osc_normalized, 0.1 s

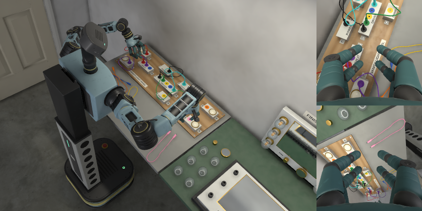R 310 -440 303, 5 13 -99, -92 40 0, 31, tips 19 -24 131, 19 24 131, -19 24 131, -19 -24 131. L 493 145 192, 20 -56 -80, -94 -33 -1, 27, tips 19 22 131, 19 -21 131, -19 -21 131, -19 21 131. Base. Camera -440 -940 1500, 45 42 -79, 74 -66 7

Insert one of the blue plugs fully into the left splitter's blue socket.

[0.000, 0.000, 0.000, 0.000, 0.000, 0.000, 0.44, 0.000, 0.000, 0.000, 0.000, 0.000, 0.000, 0.000, 0.000, 0.000, 0.000, 0.000, 0.000, -0.128, 0.005, -0.026, -0.092, -0.030, -0.006, 0.52, 0.000, 0.000, 0.000, 0.000, 0.000, 0.000, 0.000, 0.000, 0.000, 0.000, 0.000, 0.000, 0.000, 0.000, 0.000]
